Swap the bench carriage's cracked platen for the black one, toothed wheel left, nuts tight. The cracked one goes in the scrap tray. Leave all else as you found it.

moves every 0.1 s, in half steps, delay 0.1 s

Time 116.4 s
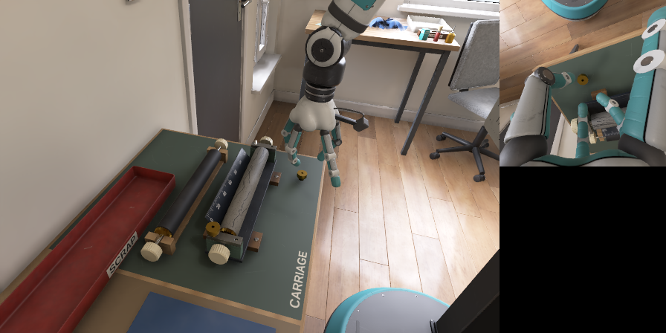C538 R539605397500600500400500496050t500467647i612463629m519527647r481527647l388464630e585455372

R530498493 B515500500
R530498493 B514500500
R527498493 B513500500
R525498494 B512500500
R523498494 B511500500
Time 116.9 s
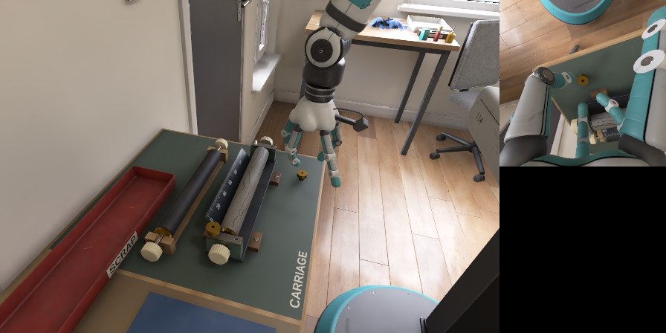C538 R539605397500600500400500495050t500467647i612463629m519527647r481527647l388464630e581452374

R523500494 B510500500
R519498496 B509500500
R518498497 B508500500
R515498497 B507500500
R512498496 B506500500
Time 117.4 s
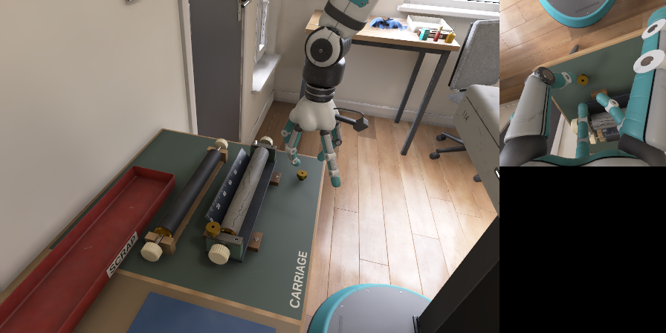C538 R539605397500600500400500496050t500467647i612463629m519527647r481527647l388464630e578451375

R510500497 B504500500
B503500500
R504498499
hold
hold
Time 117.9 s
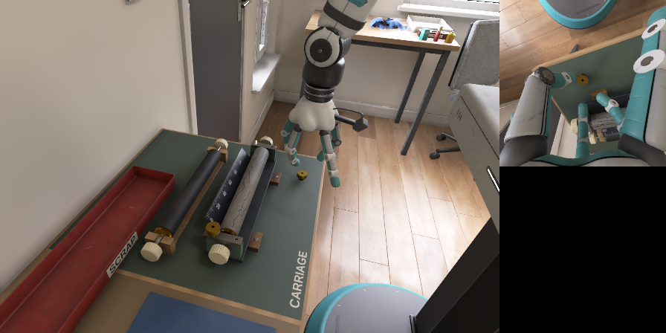C538 R539605397500600500400500496050t500467647i612463629m519527647r481527647l388464630e577450375

R503482500t500499500m501501500r499501500
R500464503
R492458506498500501500t500496500m502503500r497503500
R480466510496500501500t500499500m501501500r499501500
R461482521493500500500t500496500m502503500r498503500
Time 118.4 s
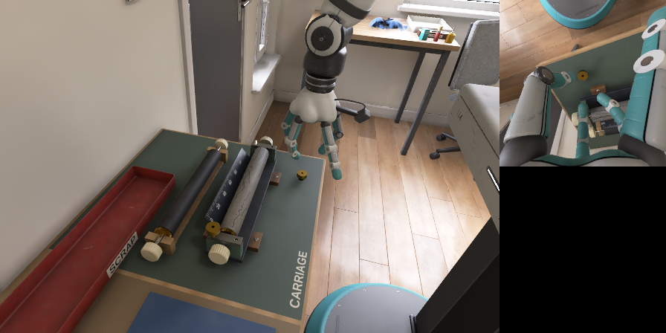C538 R538599397500600500400500495053t500465647i612463629m520528647r480528647l388464630e581448373

R448498527488500501500t500499500m501501500r499501500
R439506529488500504500t500496500m503504500r498504500
R439506529488500504500t500499500m501501500r499501500
R443504526486500505500t500496500m502503500r498503500
R448504523487498507500t500499500m500501500r499501500
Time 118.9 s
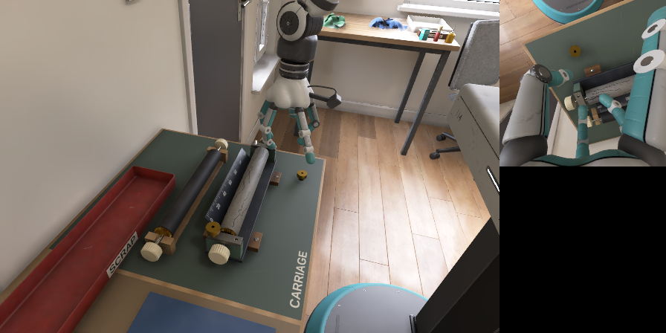C538 R524598404498600490400498496062t500461647i612463629m523531647r477532647l388464630e575453378

R461504518489498505500t500496500m502504500r497503500
R475504510491500504500t500494500m503505500r497505500
R487504507494500505500t500495500r497504500
R497504502497500502500
R500500500498500501500
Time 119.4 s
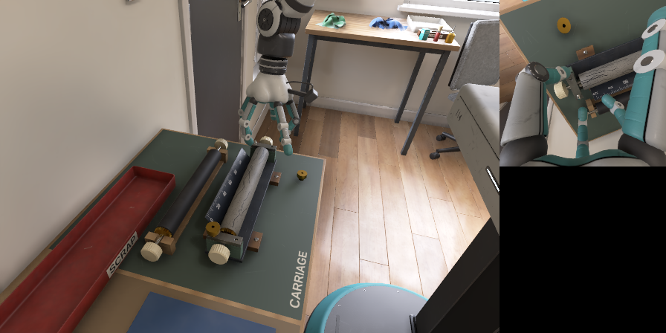C538 R514600407495598481400494495074t500455647i612463629m526536647r474536647l388463630e570458384

hold
hold
R503500500
hold
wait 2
R503512500
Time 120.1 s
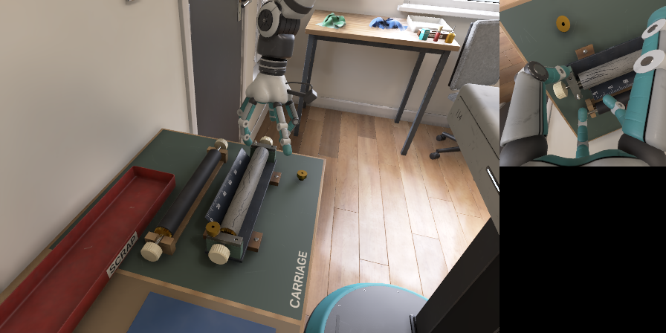C538 R514600408494598480400493495075t500454647i612463629m527537647r473537647l388463630e570459384

R503524500
R503528500
R503524500
R503516500
R502508499
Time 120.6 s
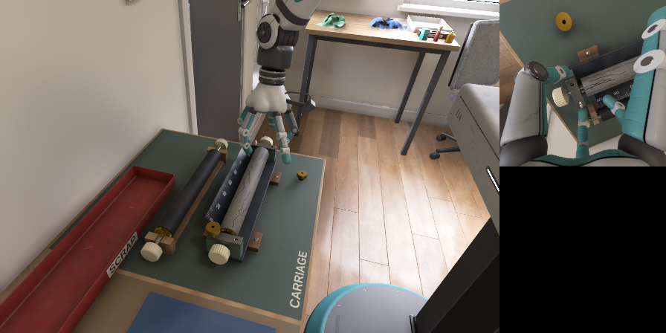C538 R514606408494598480400493495075t500454647i612463629m527537647r473537647l388463630e567462386

hold
R502500499
Rt500502500m499498500r501498500l499500499
Rt500505500m497495500r503496500
Rt500505500r503496500
Rt500505500m497495500r503496500
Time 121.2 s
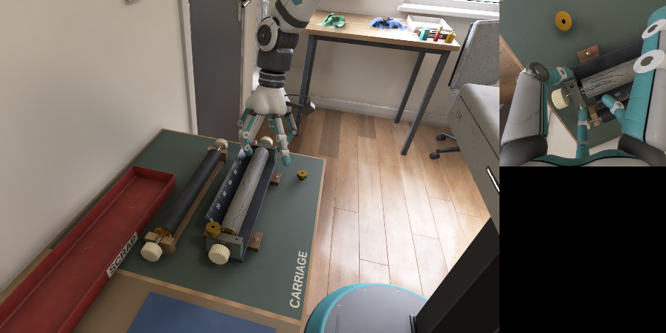C538 R514607408494598480400493495069t500458647i612463629m525534647r475535647l389464631e566463387

Rt500503499m498498499r502498499
Rt500506498i498501502m496495498r504495498l500500499
Rt500510497i495502505m495493497r506492497l503501503
Rt500512496i494502505m494492497r506490497l506502505
Ri494502505l506502505
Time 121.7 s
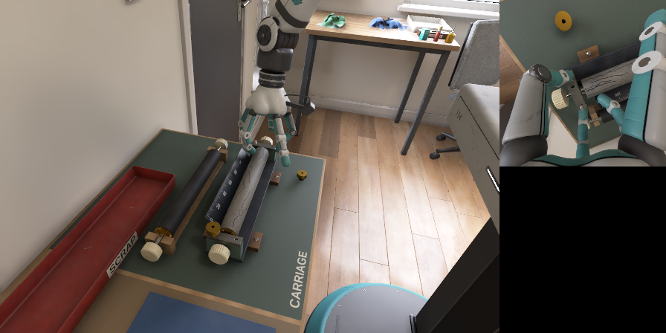C538 R514607408494598480400493495058t500463646i610464632m520528645r477533646l392465634e566463387

R503490500t500511497i494502505r506489497l506502504
R503482500i494502505m499495499l505502504
R500476500t500509497i494502505m499497499r505489497l504501503
R500474500t500506498i496501503m501501501r503491498l505501503
R500472500t500503499m502503501r502492498l501500501
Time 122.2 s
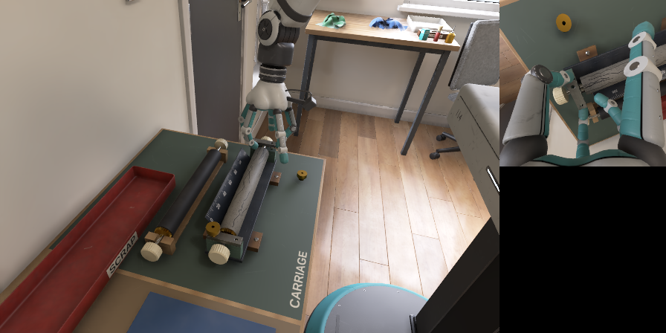C538 R514604408494598480400493495054t500464646i601467639m517523644r477533647l400467640e568461386

R506472498t500502500i501500500m503504502r501494499
R529478486499500498500t500501500i502499498m503504502r501495499
R555486473i504499497m502503501l497499497
R575492461t500501499i506498495r502497499l495499496
R586500455i508498494m501502500
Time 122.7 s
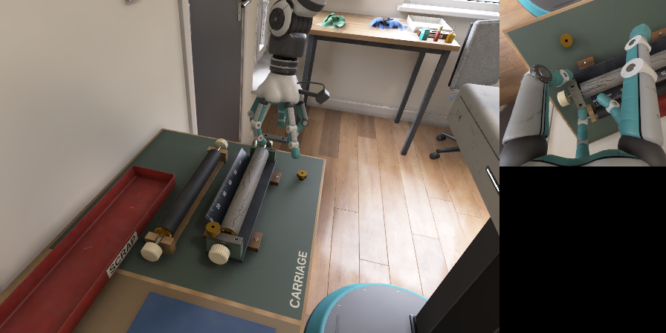C538 R524599402495598480400494495060t500461647i600467640m520528646r476532647l399467638e575454381

R578516458i507498494l498499498
R561532468t500505499m499499500r503495499
R538546480t500509498i502499498m497495499r505492498l504501503
R520552490t500512496i499500500m495493497r506490496l506502504
R509544496t500509497i499500501m497496498r505490497l506502504
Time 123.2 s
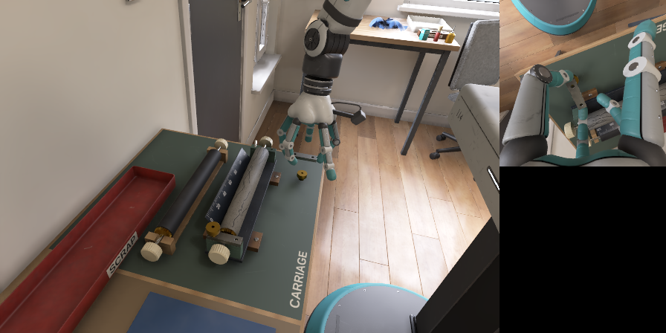C538 R538607395495598480400494495057t500463646i602467638m519526645r477533647l398467638e577453381

R504528499t500507498i499500501m499499500r504491498l506502504
R502514499t500504499m502502501r502492498l507502504
R502506499t500503500i501500499m502503502r502493499l504502502
Rt500502500i503499498r502494499l499500499
R501500502i504499497m502503501l495498497
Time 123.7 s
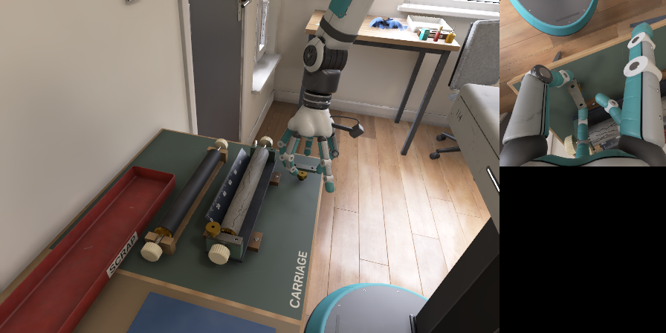C538 R538613395495598479400494495057t500462647i600467640m519525645r477533647l407470643e572457385

Rt500502499r502495499l492497496
Ri504499497r502496499l492497495
Ri504499497m501501500l494498495
Ri504499496m501501500l493498494
Ri504499497r501497499
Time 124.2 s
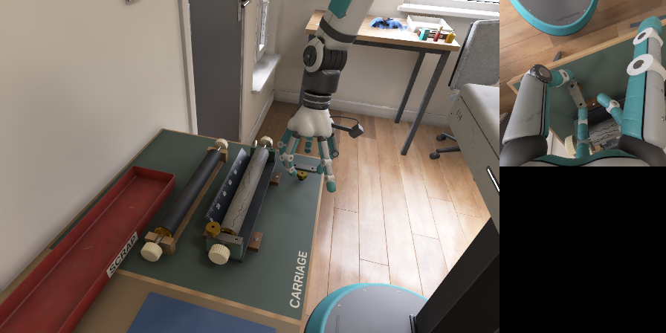C538 R538613395495598480400494495059t500461647i607465635m520528646r477533647l399467639e572457385

Rt500502500i503499497l492498493
hold
R503502500495500504500l495498495
R504506502491500504500
R502506503492500503500
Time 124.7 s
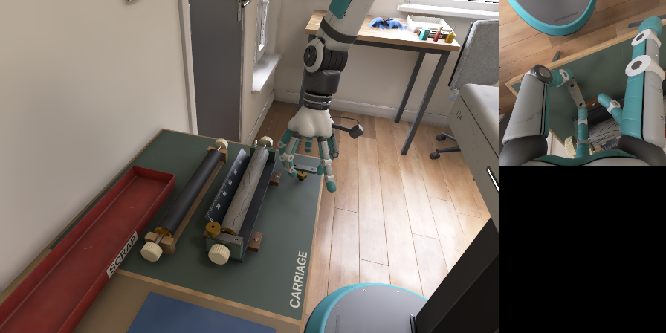C538 R538614395493597476400492496060t500461647i606466635m521529646r477533647l395466636e572458387

R501506502i504498496
R502506499
R502506499l495499495
Ri505499496
R501502502t500502499i504499497r501498499l496499497
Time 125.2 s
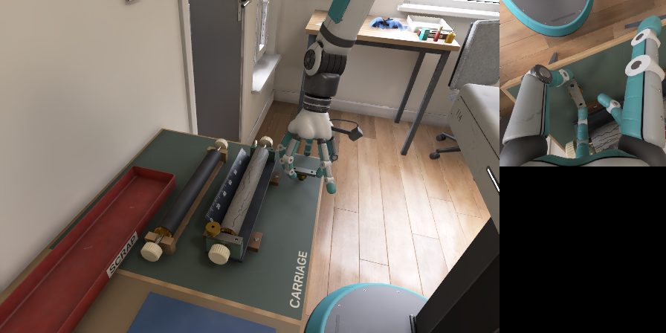C538 R538615395493597475400492496060t500461647i606465635m521528646r477533647l394466635e571460388

Rt500501500i501500499r500499500l499499499
R502498499t500499500i498500502r500501500l501500500
Rm501501500
Rt500499500r499501500
Rt500498500m501502500
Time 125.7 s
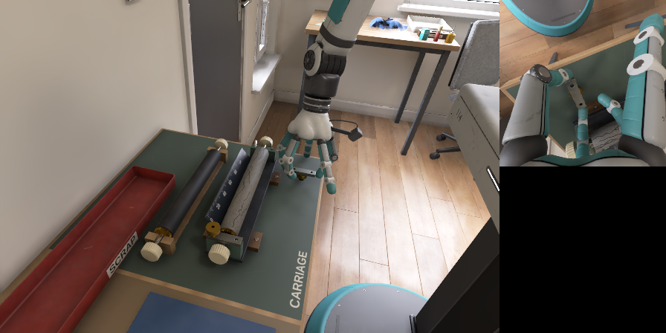C538 R538616395493597475400492496062t500460647i606465635m521529646r476534647l398467638e571460388

Rt500497500m502503500r498502500
Rt500496500i501500499m502503500
hold
hold
hold
hold
